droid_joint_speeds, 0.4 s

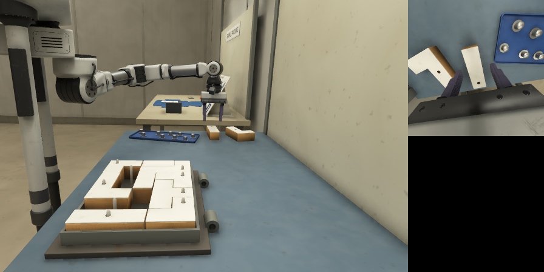R joints -51 96 85 90 84 95 70, 791 58 92, -1 0 -100, -95 32 0, 63. Torso joints 606. Base. Camera 243 -1010 316, 42 87 -25, 91 -42 3

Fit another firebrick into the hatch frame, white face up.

[0.01, -0.01, 0.02, -0.13, 0.02, 0.00, 0.13, 0.43, 0.000, 0.000, 0.000, 0.000]
